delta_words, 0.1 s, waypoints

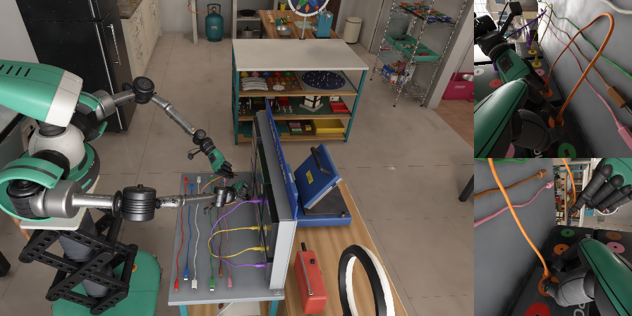R 69 992 960, 74 66 12, -16 0 99, 0, tips 18 39 124, 16 61 126, 7 45 62, -11 43 56, -22 42 51. L -9 974 1096, 76 65 5, -7 0 100, 2, tips 16 -34 124, 16 -58 126, 7 -45 63, -10 -43 56, -22 -42 51. Base. Camera 1840, 1 62 78, 100 -2 0

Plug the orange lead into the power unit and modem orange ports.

R right 12 up 2 near 6 cw 1t500528486i505468485m500500500r501499501l501499500 L right 2 down 1 ccw 1 close 2t501491498i502510497m500500500r500501499l500500500 B499500500
